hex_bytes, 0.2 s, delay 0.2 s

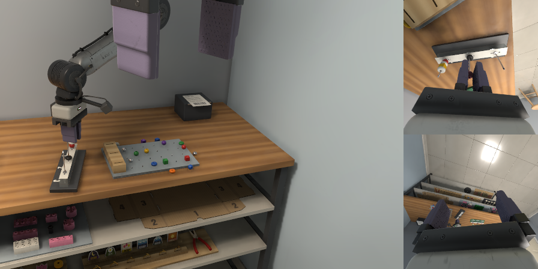R -12 82 342, 0 100 0, -62 0 -78, 94. L -321 494 961, 0 100 0, -19 0 -98, 13. Base. Camera 610, 3 43 90, 100 -8 0

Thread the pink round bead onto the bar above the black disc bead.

800800800800800800000801800834800800800FEC800800800
